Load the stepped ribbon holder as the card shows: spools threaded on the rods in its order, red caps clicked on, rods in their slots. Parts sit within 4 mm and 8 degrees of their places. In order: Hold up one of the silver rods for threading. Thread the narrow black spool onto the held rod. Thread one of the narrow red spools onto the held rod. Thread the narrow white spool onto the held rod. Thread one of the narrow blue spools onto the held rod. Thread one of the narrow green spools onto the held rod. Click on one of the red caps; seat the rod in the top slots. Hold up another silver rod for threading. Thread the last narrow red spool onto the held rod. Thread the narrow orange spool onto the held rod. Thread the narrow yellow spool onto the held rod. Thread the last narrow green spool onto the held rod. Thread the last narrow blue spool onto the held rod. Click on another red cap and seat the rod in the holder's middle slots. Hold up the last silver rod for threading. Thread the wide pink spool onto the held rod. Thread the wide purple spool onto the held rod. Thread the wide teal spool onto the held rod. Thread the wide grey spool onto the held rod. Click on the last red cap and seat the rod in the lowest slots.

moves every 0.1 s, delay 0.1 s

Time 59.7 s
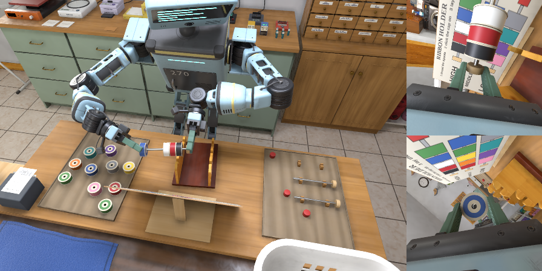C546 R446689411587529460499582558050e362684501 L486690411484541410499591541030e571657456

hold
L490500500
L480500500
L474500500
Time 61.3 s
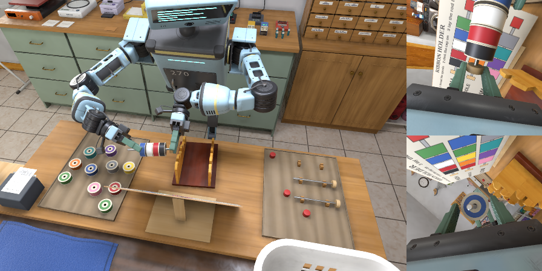C546 R446689411587529460499582558062e362684501 L471690410484541410499591541030e556658453

R490496505 L513500500e513496502
R477494510499500502500 L527500500
R464497511497497508500 L538499500500501501500
R456504510494494514500 L544500499
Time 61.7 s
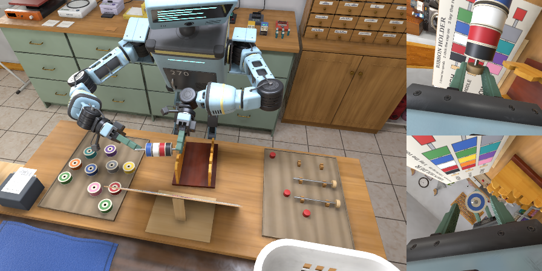C546 R439687414587531460497582557062e359683504 L478690410484541410499591541030e562657454

R452510505492491520500 L547500498
R451517500490489525500 L544500499e544498518
R451519498489489527500 L536500500e536498517
R450519498489489528500 L526500500e524499513
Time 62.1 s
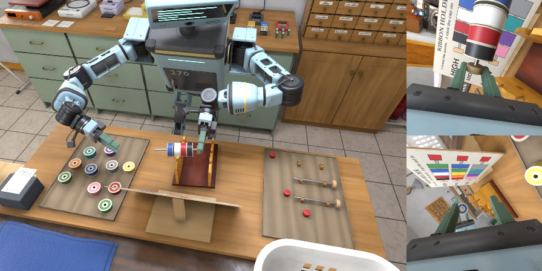C546 R418692415579552466463583542062e355678508 L498690410483541410499591541030e582657460

R449519498490489528500 L513500500
R449518497490489528500
R449517497489489528500
R449518497489489527500 L500500500
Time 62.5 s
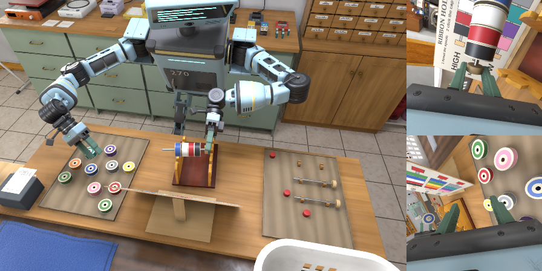C546 R396701413558575467427565519062e354672508 L503690410483541410499591541030e588657464

R449517497489489527500
R449516496489489528500
R449515496489489528500
R450516496490489527500
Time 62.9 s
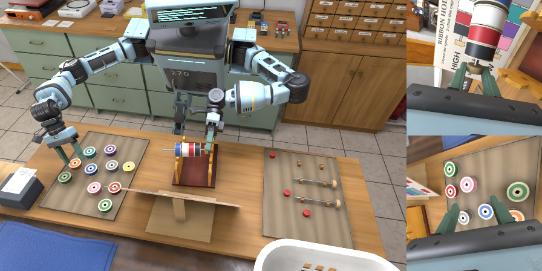C546 R373708411530586460405531495062e352670510 L503690410483541410499591541030e588657464

R458524497491491522500
R469532497493494516500e496506509
R483531499496497509500
R494523500
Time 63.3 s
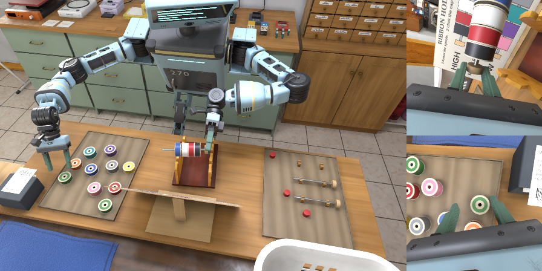C546 R357720410511587451402501481062e350672514 L503690410483541410499591541030e588657464

R500513500500500501500
R501504500
hold
hold
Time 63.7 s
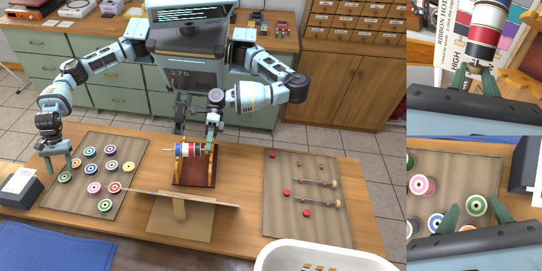C546 R356724410509587451402500481062e350673514 L503690410483541410499591541030e588657464

R500511500
R500522499
R500526499
R500521500
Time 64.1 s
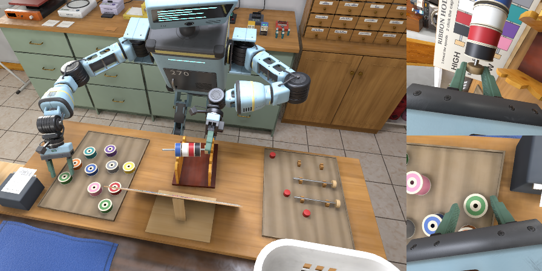C546 R356730409509587451402500481062e350675514 L503690410483541410499591542030e588657464

R500512501
hold
hold
R500500500500500500460
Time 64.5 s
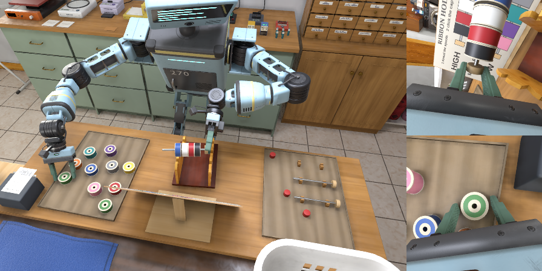C546 R356735409509587451402500481062e351678514 L503690410483541410499591541030e588657464

R500500500500500500460
R500500500500500500460
R500500500500500500490
R500500500500500500490
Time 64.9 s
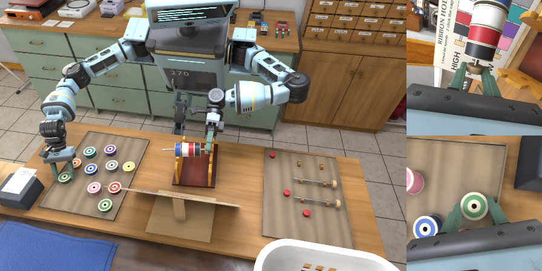C546 R356735409509587451402500481049e351678514 L503690410483541410499591541030e588657464

R500500500500500500490
hold
hold
hold
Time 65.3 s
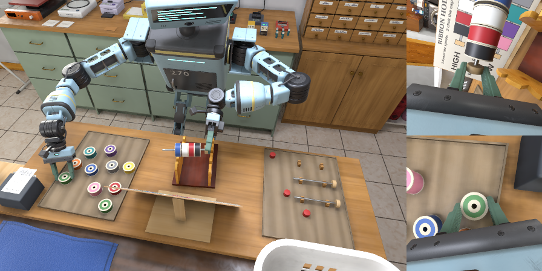C546 R356735409509587451402500481049e351678513 L503690410483541410499591541030e588657464

hold
R500488500
R503476500501501498500
R514468500503503492500
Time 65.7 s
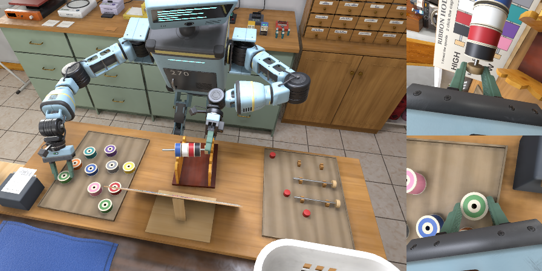C546 R356731409509587451402500481049e351677514 L503690410483541410499591542030e588657464

R528468501506506486500
R541471501508508480500
R549477501510510475500
R552480501511511473500
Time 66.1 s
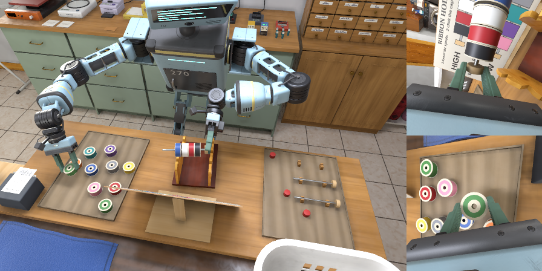C546 R370718410526587458403525492049e351673511 L503690410483541410499591541030e588656464

R552481501511511473500
R552480501510510473500
R551479500510510473500
R551478500511511473500e506504493
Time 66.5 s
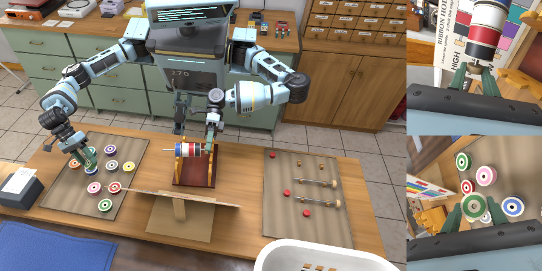C546 R393709411553578466421560515049e355674507 L503690410483541410499591541030e588657464

R551478500511511473500e505506495
R551478499510511474500e505509497
R550478499510511474500e505511497 L498500500
R549476499510511473500 L491499500
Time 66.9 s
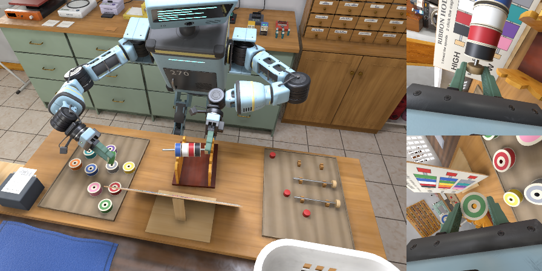C546 R415699411574558467454581538049e357677505 L503690410483541410499591541030e588656464

R549478499510511473500 L483500500
R547480498509509476500 L478499500
R544484499507507481500 L478499500
R536490499504505489500 L481499501
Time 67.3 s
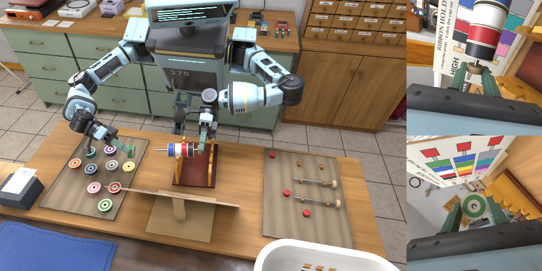C546 R436690411586533462492583555049e360683504 L495690410483541410499591542030e582657461

R526496500 L485499501
R514498500500500499500 L491499500
L497500500
hold
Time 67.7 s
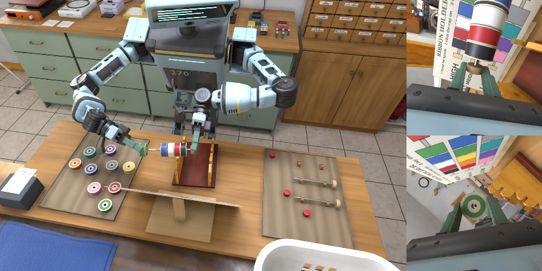C546 R446688411587529460499582557049e363684501 L490690410484541410499591541030e576657458

hold
hold
L498499500
L497498500
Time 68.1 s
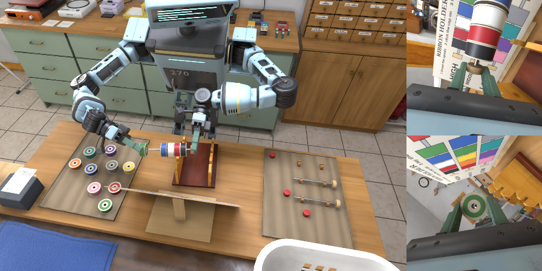C546 R446688411587529460499582557049e363684501 L490690410483541410499591541030e576657458

L496498500
L495499500
L495500500
L495500500
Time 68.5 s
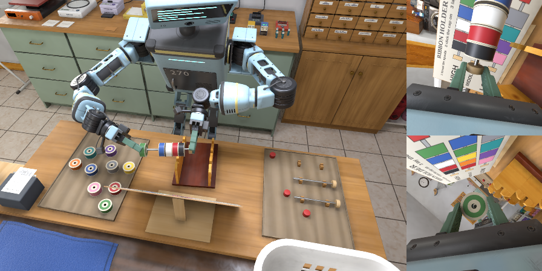C546 R446688411587529460499582557049e363684501 L488689410483541410499591541030e574657457

L495500500
L496500500
hold
L499499501
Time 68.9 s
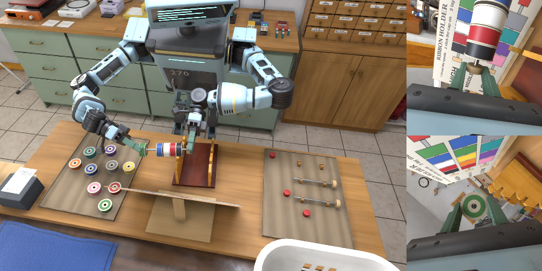C546 R446688411587529460499582557049e363684501 L486690410483541410499591541030e572657456

hold
hold
L490500500
L480500500e480499494
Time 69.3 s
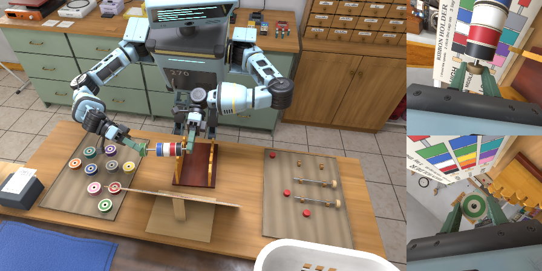C546 R446688411587529460499582557049e363684501 L486689410484541410499591541030e572657456

L477500500e478498494
L481499500e482499496
L490499500e490499498
L497500501
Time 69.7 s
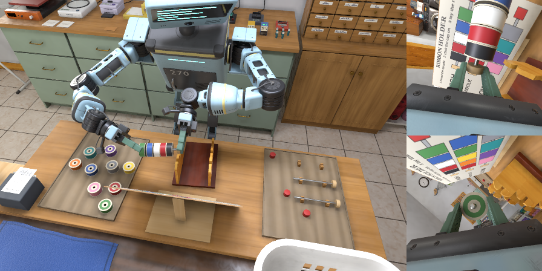C546 R445688411587529460499582557049e363684501 L477690410484541410499591542030e563657454

L500500500
hold
R500500501500500500513
hold
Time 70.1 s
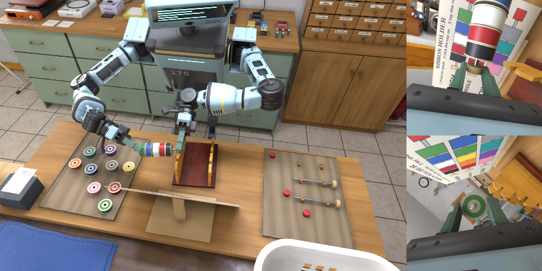C546 R446688411587529460499582557049e363684501 L476690410483541410499591541030e562657454

hold
hold
hold
hold
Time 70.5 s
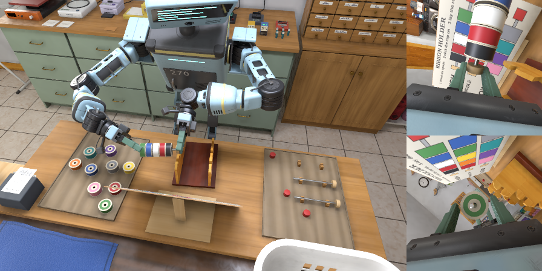C546 R446688411587529460499582557062e363684501 L477690410483541410499591541030e562657454

R489497505 L510499500
R479494510499499502482 L522500500
R477495513496496510500 L531500501499501501500
R482498513493493517500 L537500500
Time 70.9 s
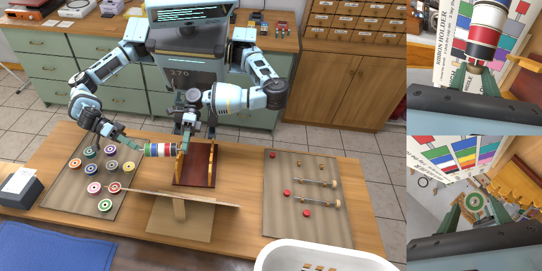C546 R440687414587531461496583556051e360684504 L483690410483540410499591541030e567657455

R489503510491491523500 L539501499500500501500
R496508507490489526500 L537501500
R499509505489488527500 L529501500e528497514
R498509504489489528500 L520500500
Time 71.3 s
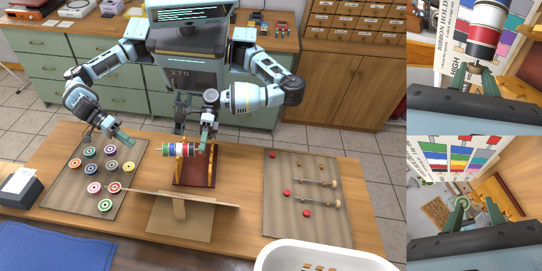C546 R436689418577554466460582540044e357676504 L499690410482540410498591541030e584658461

R497508504489489528500 L510499500
R497507504490489527500
R497507504490489527500
R497507503489489527500
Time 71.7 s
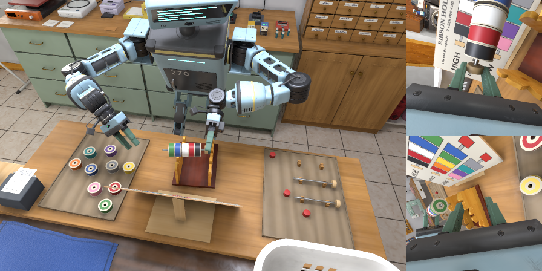C546 R434693419555576466424563517044e359668500 L503690410482540410498591541030e589657464

R497506503489489527500e506481492
R497505503490489527500
R497504503490489526500
R497504503490490525500
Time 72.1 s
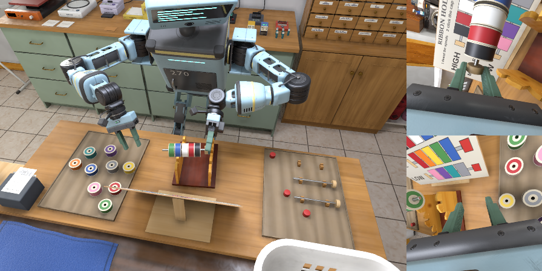C546 R433695421528587459404528494044e362660497 L503690410483540410498591541030e589657464

R497503502492492520500
R499502501494495514500
R499501500497497507500
R500501500
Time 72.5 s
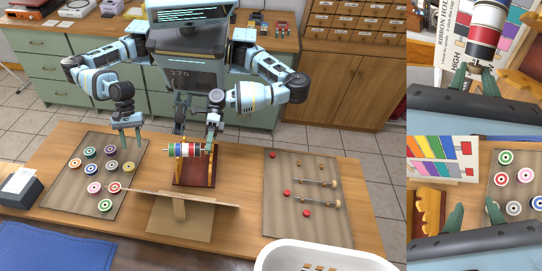C546 R432697421510587451402501482044e364657495 L503690410483540410498591541030e589657464

hold
hold
hold
B500501500
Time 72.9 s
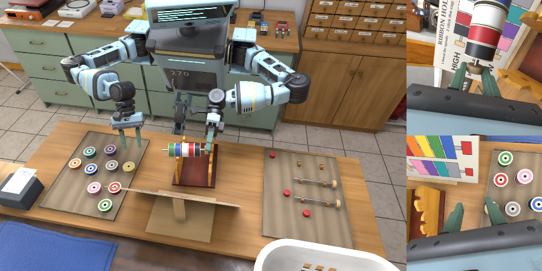C546 R432697421510587451402500481044e364657494 L503690410483540410498591541030e589657464

B500503500
B500505500
B500508500
B500510500
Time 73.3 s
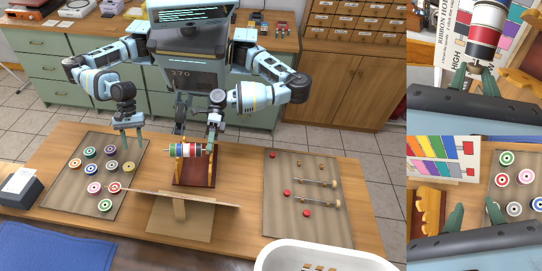C546 R433697421510587451402500481044e365657494 L504690410483540410498591541030e590657464

B500512500
B500514500
B500516500
B500518500
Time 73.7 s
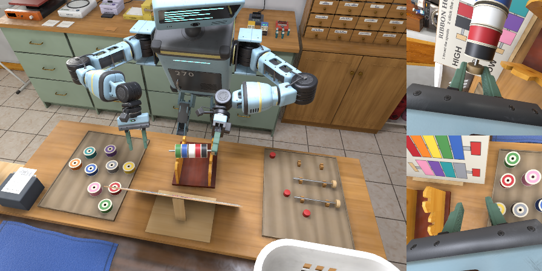C546 R439697420510587451402500481044e370657493 L510690409483540410498591541030e595657463

B500521500
B500523500
B500524500
B500525500
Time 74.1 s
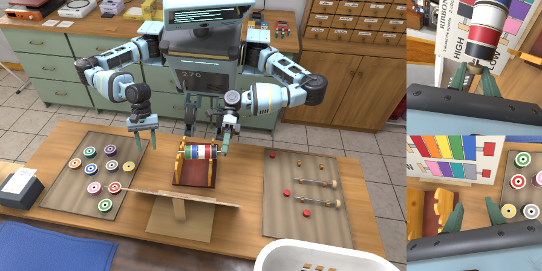C546 R448697419510587451402500481044e379657492 L519690407483540410498591541030e604657462

B500527500
B500529500
B500531500
B500532500
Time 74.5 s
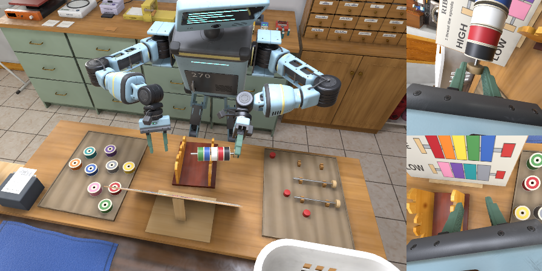C546 R458697417510587451402500481044e391657490 L529690406483540410498591541030e615657460

B500533500
B499535500
B499536500
B500537500
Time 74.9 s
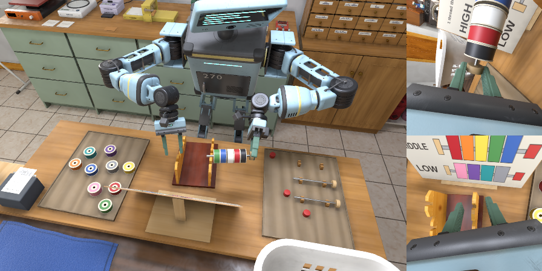C546 R475697414510587451402500481044e405657488 L546690403483540410498591541030e630657458

B500537500
B500538500
B500539500
B500539500
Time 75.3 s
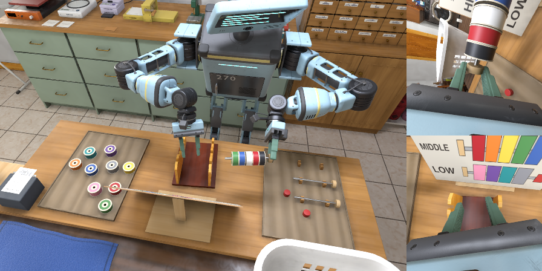C546 R491697412510587451402500481044e422657485 L562690400483540410498591541030e646657455

B500540500
B500540500
B500540500
B500540500
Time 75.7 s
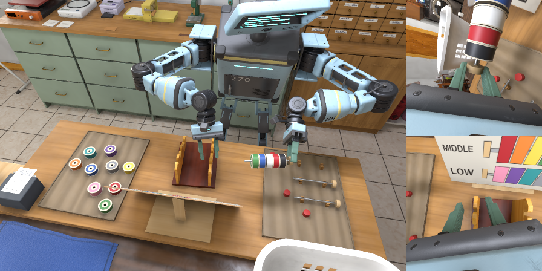C546 R508697409510587451402500481044e439657482 L580690398483540410498591541030e663657452

B500540500
B500540500
B500539500
B500539500
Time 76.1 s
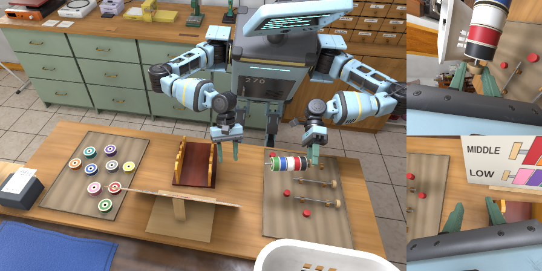C546 R526697406510587451402500481044e456657480 L597690395483540410498591541030e681657449

B500538500
B500538500
B500537500
B500536500
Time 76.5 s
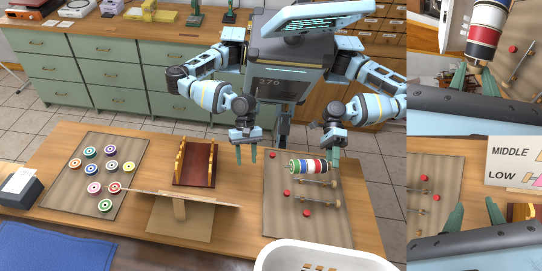C546 R542697403510587451402500481044e473657477 L613690392483540410498591541030e697657447

B500534500
B500533500
B500532501
B500531501
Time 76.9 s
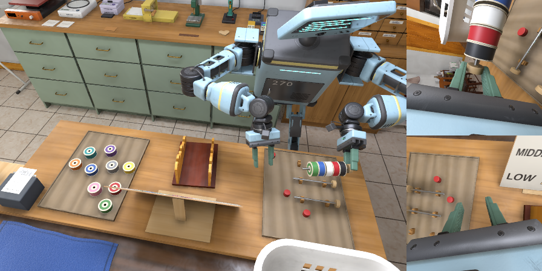C546 R557697401510587451402500481044e488657474 L628690390483540410498591541030e713657444

B500529500
B500527499
B500526500
B500524500
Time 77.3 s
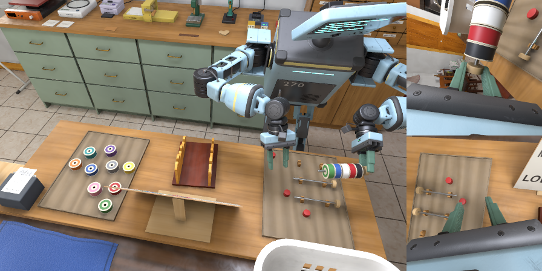C546 R570697399510587451402500481044e501657472 L641690388483540410498591541030e725657442

B500523500
B500521500
B499518500
B499516500
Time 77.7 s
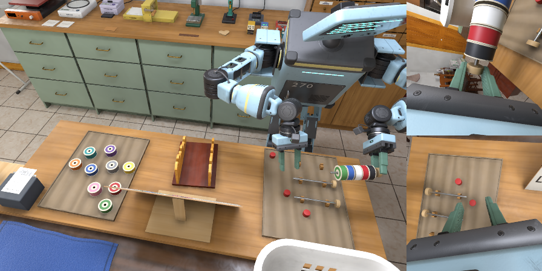C546 R579697397510587451402500481044e511657470 L650690386483540410498591541030e735657441

B500514500
B501512500
B500510500
B500508500
